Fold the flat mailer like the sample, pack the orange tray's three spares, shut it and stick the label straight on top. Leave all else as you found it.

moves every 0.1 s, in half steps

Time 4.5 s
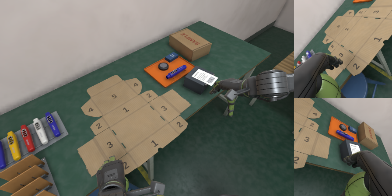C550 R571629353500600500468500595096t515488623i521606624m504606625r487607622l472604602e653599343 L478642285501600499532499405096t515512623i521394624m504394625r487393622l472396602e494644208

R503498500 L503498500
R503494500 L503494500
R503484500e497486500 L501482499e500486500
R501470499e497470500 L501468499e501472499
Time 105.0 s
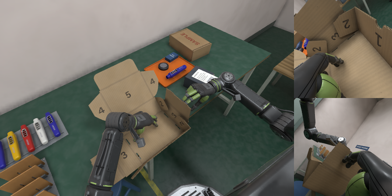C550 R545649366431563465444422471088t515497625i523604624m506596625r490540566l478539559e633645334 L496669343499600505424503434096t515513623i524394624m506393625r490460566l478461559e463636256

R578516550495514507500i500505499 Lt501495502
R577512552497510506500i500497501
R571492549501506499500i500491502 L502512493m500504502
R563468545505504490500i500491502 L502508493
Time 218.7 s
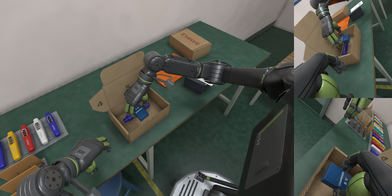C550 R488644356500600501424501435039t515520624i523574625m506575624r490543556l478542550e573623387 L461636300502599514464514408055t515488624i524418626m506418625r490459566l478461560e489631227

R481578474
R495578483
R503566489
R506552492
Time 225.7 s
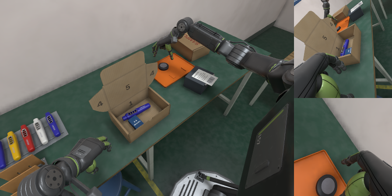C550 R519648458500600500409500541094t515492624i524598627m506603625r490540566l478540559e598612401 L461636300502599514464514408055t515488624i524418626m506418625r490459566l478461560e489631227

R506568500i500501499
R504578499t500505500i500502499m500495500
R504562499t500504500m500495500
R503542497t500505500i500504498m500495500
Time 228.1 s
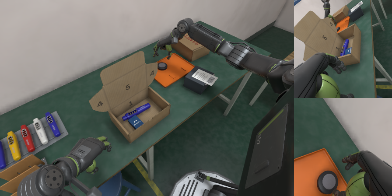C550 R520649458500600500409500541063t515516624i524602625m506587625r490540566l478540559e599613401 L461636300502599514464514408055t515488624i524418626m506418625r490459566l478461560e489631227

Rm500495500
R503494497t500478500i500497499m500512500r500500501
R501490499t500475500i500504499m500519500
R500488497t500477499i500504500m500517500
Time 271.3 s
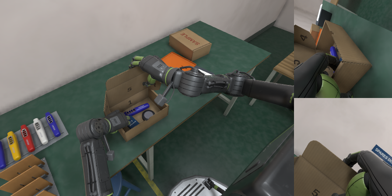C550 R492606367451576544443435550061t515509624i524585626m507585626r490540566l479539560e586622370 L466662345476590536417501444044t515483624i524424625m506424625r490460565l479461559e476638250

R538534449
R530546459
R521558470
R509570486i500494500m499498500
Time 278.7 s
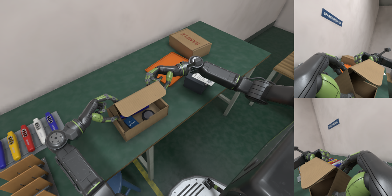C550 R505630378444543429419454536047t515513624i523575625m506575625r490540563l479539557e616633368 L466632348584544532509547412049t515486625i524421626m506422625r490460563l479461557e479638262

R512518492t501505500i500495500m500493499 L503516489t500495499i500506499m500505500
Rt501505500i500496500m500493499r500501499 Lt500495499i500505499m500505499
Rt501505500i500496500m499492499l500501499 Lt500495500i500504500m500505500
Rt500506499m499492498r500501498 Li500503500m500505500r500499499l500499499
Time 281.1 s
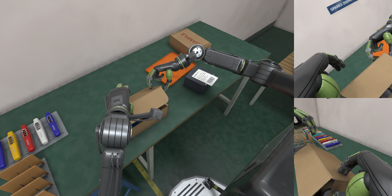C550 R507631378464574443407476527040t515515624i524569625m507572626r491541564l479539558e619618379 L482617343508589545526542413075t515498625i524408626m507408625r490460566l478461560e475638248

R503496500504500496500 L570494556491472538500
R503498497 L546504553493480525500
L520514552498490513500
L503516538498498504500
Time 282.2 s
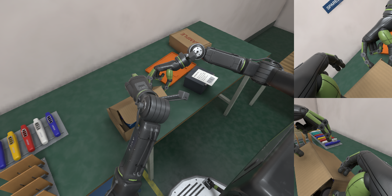C550 R508631378465575444407477527040t515515624i524569625m507571626r491541564l479539558e619617380 L492619357483590539530543415075t515498625i524408626m507408625r490460566l478461560e480637267

hold
hold
hold
R501500499 L504522502
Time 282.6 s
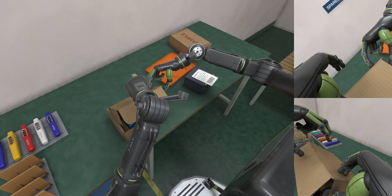C550 R508631378465575444407477527040t515515624i524569625m507571626r491541564l479539558e619617380 L492620357483590540530543415075t515498625i524408626m507408625r490460566l478461560e480637267

R503500500500502500500 L505546506500502500500
R504504496 L501554510
R506508492 L497552511
R509512486t500501501i500508500m500509500r500500502l500500501 L495554510496500498500
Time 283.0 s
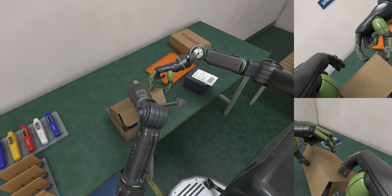C550 R509633377465575445407477528038t515515624i524569625m506568625r491541564l479539558e620618379 L492632359484591539529542414076t514500624i524408626m507408625r490460566l478461560e483641262

R511518485 L498554507487500495500
R514526482t500501500m500507500l500500501 L501554501475500490500t501498500e497496511
R514530482 L506548497468500489500t501497500
R509520486 L504528496478500491500t501496500
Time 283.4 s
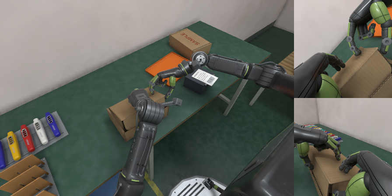C550 R511638374464575445407476528046t515516624i524577626m507578625r491541566l479539559e623620378 L493643359490597521531523408078t515501624i524408626m507408625r490460566l478461560e483641264

R505510490
Lt500495500
Rm499497500
L502498496500500500500t499495500
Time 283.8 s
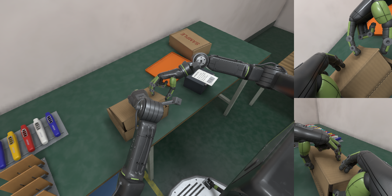C550 R512638374464575445407476528046t515517624i524577625m507579625r491541566l479539559e624621377 L493644358491598520532521408076t516500624i524408626m507408625r490460566l478461560e483641265

R503504497m499496500 L511504485497500500500
R507502499 L520510471496500498500
R514492509 L523514466496500498500t499499501
R520478519m500496499 L524518467496500498500t500502500i500502500
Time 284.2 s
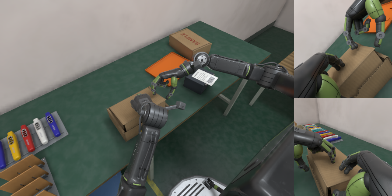C550 R513639374465575445407477528045t515517624i524577625m506576626r491541566l479539559e625621377 L496645354492598518532520407074t515495624i524406625m506406625r490460566l478461560e484642262

R533466533m501500500 L521522470i500503500
R545458543m501502500e529472511 L518524475t500502500i500503500m500503500
R559454552 L514522479i500503500
R564456552 L511520485m500504500
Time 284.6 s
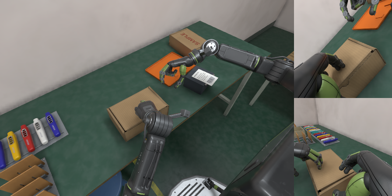C550 R524629385464576445407477528045t515517624i524577625m507577625r491541566l479539559e632615379 L500650348492598517532518407075t515498624i524409625m506406625r490460566l478461560e486645257

R544472533 L506512489i501500500
Li500499500
R500498497499500499500
R497498497 Lm500504500
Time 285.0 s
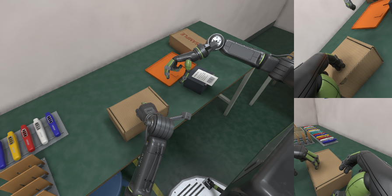C550 R528627388465575444407477528045t515517624i524577625m507577625r491541566l479539559e635613379 L501652347492598517532518407075t515498625i524409625m507407625r490460566l478461560e487646255

hold
hold
Re492516494
Re484536485
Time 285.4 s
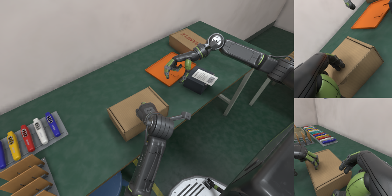C550 R528627388465575444407477528045t515517624i524577625m507577625r491541566l479539559e635615379 L500652347492598517532518407074t515498625i524409625m506409625r490460566l478461560e487646255

Re478542482
Re475542482
Re471542480
R499498496e468544477
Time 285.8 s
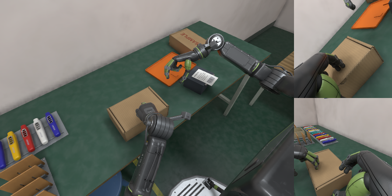C550 R528627388465575445407477528045t515517624i524577625m507577625r491541566l479539559e629624375 L500652347492598517532518407074t515498625i524409625m506409625r490460566l478461560e487646255

Rt500501500i500499500m500499500e464542476 Li500502500m499504500
R521496511513510505500t500511500i500489500m500489500e501532475 L493482498500506500500t500489500i500513500m500513500
R555492534531524510500t501511499i500495499m500495499r500500499e564518472 L485454498500516500500
R577490546545534513500t500504500i500495500m500495500r500499500 L472444499500528500500t500489500i500512500m500512500
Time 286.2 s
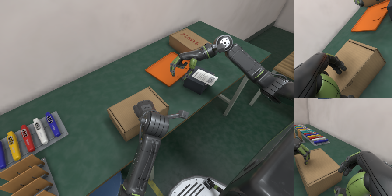C550 R535627394455581461412468535029t515526624i524570625m507570625r491541566l479539559e632631369 L498646348494598517524518405053t515489625i524420625m506421625r490460566l478461560e484644256

R583490546549538515500t500502500i500497500m500496500 L459458502503538500500t500490500i500512500m500512500
R582490542549538515500 L444472507504544499500t500490500i500510500m500507500
R579494536548536513500t500503500i500497500e585512430 L437480511504546499500t500490500i500505500m500505500
R585498522539532510500t501514497i499493498m499493498r499501498l500500499e577516419 L434484511504546499500t500500499
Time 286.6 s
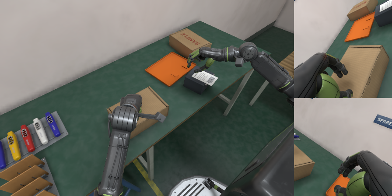C550 R553625404441581506428445542025t515527624i524567625m507566625r491540566l479539559e654632357 L486640350500598520492520402033t515478625i524430625m506430625r490460566l478461560e473634252

R596506504528526507500t500499500i500499500m500499500r499500500l500500501e578512410 L434484511504546499500t501490498i499507499m500508498r500500499l500499499
R604512486520520504500t501509498i499495499m500495498r500500499l500500499e573508398 L437484511504546499500t500497500i500502500m500502500r499500500l501500500
R610514475517516504500t499494502i501503501m500504501r500500501l501500501e563508383 L439482513504546499500t501487498i500506499m500505499r500500499l501500499
R613516470514516503500e551508369 L436484513504546499500t500502501i501498501m500498501r500500501l500500501
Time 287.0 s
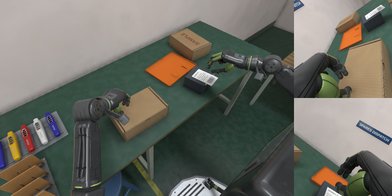C550 R576628402441576528437435543018t515531624i523564625m506564624r490540566l479539559e669634334 L472637353509597522460523411020t516470623i523435625m506435624r490460565l479461559e466626254

R615518468514518503500 L436484513504546499500t500502501m500498501
R612518468514518503500t500498500i500501500 L437484514503546500500t499505501
R612520468514516503500 L437486514503546500500i500499500
R585516477510512502500 L454490509503534500500
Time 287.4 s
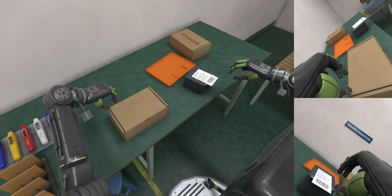C550 R600631396444571543444429543024t515528624i524566625m506567625r490540566l479539560e674634305 L459634357517596520434527430027t515475624i524432626m506432626r490460566l478461560e464616267

R539508489 L479494503
hold
R500500500499500501500
L500500497500500500500
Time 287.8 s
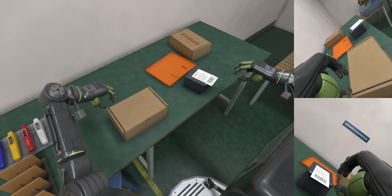C550 R602632396445570545445429543024t515528624i524566625m506567625r490540566l479539560e673635300 L458634357518596520431527432027t515475624i524432626m506432626r490460566l478461560e463613271

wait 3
R499500499
hold
R499498499
R499498499
hold
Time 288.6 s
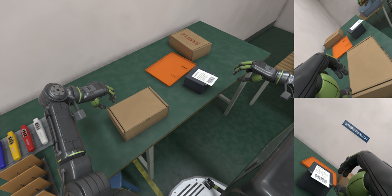C550 R602632396444570544445429544024t515528624i524566625m506567625r490540566l479539560e673635300 L458634357518596520431527432027t515475624i524432626m506432626r490460566l478461560e463613271

hold
R476532506504500504500
R451566512507500507500
R443572517508502509500
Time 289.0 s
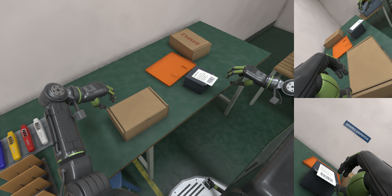C550 R595641398442567547448425541024t515528624i524566625m506567625r490540566l479539560e668640300 L458634357518596520431527432027t515475624i524432626m506432626r490460566l478461560e463613271

R445560520507502507500
R449544525504500504500
R455528525
R462516527
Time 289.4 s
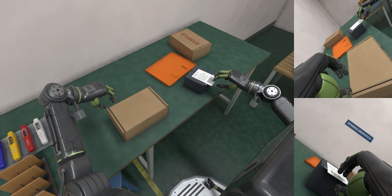C550 R586649403440564549450423540024t515528624i524566625m506567625r490540566l479539560e657648304 L458634357518596520431527432027t515475624i524432626m506432626r490460566l478461560e463613271

R469506526
R482500513
hold
hold
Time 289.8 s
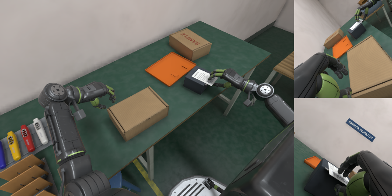C550 R581650407440564549450423540024t515528624i524566625m506567625r490540566l479539560e655650308 L458634357518596520431527432027t515475624i524432626m506432626r490460566l478461560e463613271

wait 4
R501498499
hold
hold
Rt500505500i500496500m500495500
R501498499
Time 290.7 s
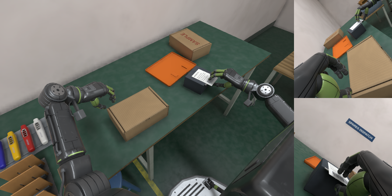C550 R581650407440564549450423540022t515528624i524565625m506566625r490540566l479539560e655650308 L458634357518596520431527432027t515475624i524432626m506432626r490460566l478461560e463613271

Ri500496500m500495500
Rt500504500i500495500m500495500
Rt500504500m500495500
Ri500495500m500495500
